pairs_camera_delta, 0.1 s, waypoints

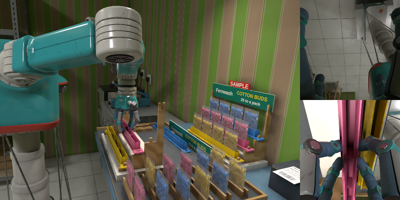R -88 103 750, -4 98 22, -91 -12 39, 25, tips 0 -19 122, 20 0 122, 0 19 122, -19 0 122. L -320 -208 1166, -3 98 20, 90 12 -42, 126, tips 0 73 123, 73 0 123, 0 -73 123, -73 0 123. Base. Camera 372, 3 -98 -21

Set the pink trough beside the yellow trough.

R: position x=+0 y=+4 z=+1 rotation rx=-0.4 ry=+0.7 rz=-0.3 grip=-14 thumb thumb_x=+0 thumb_y=+9 thumb_z=-4 index index_x=-13 index_y=-2 index_z=-6 middle middle_x=+0 middle_y=-13 middle_z=-6 ring ring_x=+14 ring_y=-2 ring_z=-6 | L: position x=+0 y=+0 z=+0 rotation rx=+0.1 ry=+0.4 rz=+0.2 | base forward=-1 left=+0 turn_left=+0.0
